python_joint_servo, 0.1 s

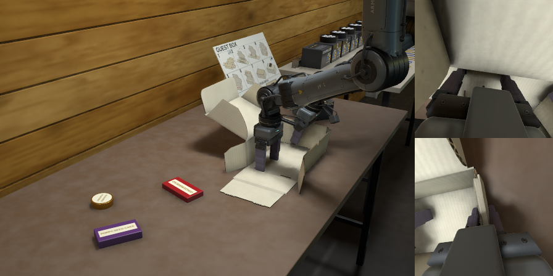R joints -10 15 -53 87 25 -56 34, 276 -70 29, 31 0 -95, -2 -100 -1, 24. L joints -13 2 -23 82 9 -70 12, 297 120 15, 0 0 -100, -3 -100 0, 83. Torso joints 652. Base. Camera -185 1243 611, 49 -78 -39, -85 -53 1
right.servo_j([-0.177, 0.268, -0.934, 1.522, 0.435, -0.969, 0.598])
right.gripper.move(0.024)
left.servo_j([-0.220, 0.033, -0.407, 1.433, 0.166, -1.213, 0.215])
left.gripper.move(0.083)
torso.move(0.652)
base.move(0.000, 0.000, 0.000)

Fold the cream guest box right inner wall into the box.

right.servo_j([-0.168, 0.264, -0.952, 1.520, 0.459, -0.982, 0.590])
right.gripper.move(0.014)
left.servo_j([-0.220, 0.030, -0.401, 1.407, 0.157, -1.192, 0.213])
left.gripper.move(0.084)
